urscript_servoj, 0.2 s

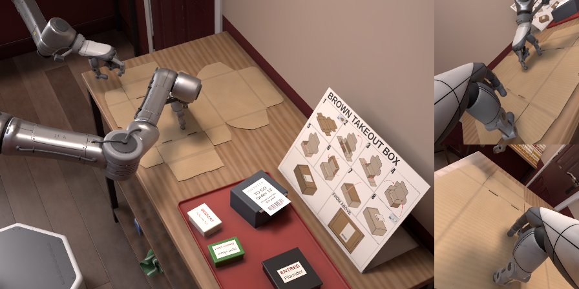R joints 62 40 -60 84 91 -57 -34, 701 -90 18, 2 0 -100, 18 98 0, 50, tips 11 6 134, 15 98 135, 7 47 79, -11 44 69. L joints 68 68 -97 132 2 -48 93, 563 127 83, 26 -14 -96, -84 46 -29, 21, tips 16 -25 122, 17 -77 124, 7 -47 80, -11 -43 71. Torso joints 714. Base. Camera 162 -1462 1333, 32 64 -70, 89 -45 -1
servoj([1.0834, 0.7047, -1.0478, 1.4619, 1.5969, -1.0019, -0.5932]) # right
rq_move(132) # right
set_thumb([0.011, 0.006, 0.134]) # right
set_index([0.015, 0.098, 0.135]) # right
set_middle([0.007, 0.047, 0.079]) # right
set_ring([-0.011, 0.044, 0.069]) # right
servoj([1.1807, 1.1808, -1.6922, 2.3039, 0.0309, -0.8372, 1.6193]) # left
rq_move(204) # left
set_thumb([0.016, -0.025, 0.122]) # left
set_index([0.017, -0.077, 0.124]) # left
set_middle([0.007, -0.047, 0.080]) # left
set_ring([-0.011, -0.043, 0.071]) # left
set_torso([0.714])
set_base([0.000, 0.000, 0.0000])

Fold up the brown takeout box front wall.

servoj([1.0596, 0.6900, -1.0558, 1.4311, 1.6032, -0.9936, -0.6242]) # right
rq_move(110) # right
set_thumb([0.010, 0.000, 0.134]) # right
set_index([0.016, 0.102, 0.136]) # right
set_middle([0.007, 0.047, 0.078]) # right
servoj([1.2344, 1.1388, -1.6755, 2.3664, 0.1109, -1.0095, 1.6590]) # left
rq_move(185) # left
set_thumb([0.015, -0.019, 0.122]) # left
set_index([0.016, -0.082, 0.124]) # left
set_middle([0.007, -0.047, 0.081]) # left
set_ring([-0.011, -0.043, 0.072]) # left
set_torso([0.713])
